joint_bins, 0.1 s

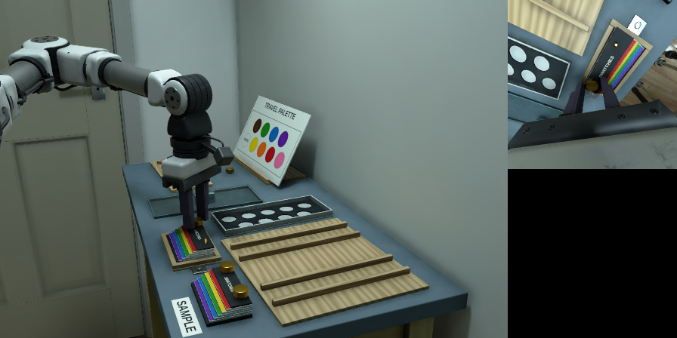R joints -79 99 91 134 84 83 -8, 579 72 44, 0 0 -100, -73 -68 0, 31. Torso joints 571. Base. Camera 460 -749 407, 26 91 -31, 96 -28 -2

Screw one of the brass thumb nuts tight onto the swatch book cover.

128 128 128 128 128 128 128 22 128 128 128 128
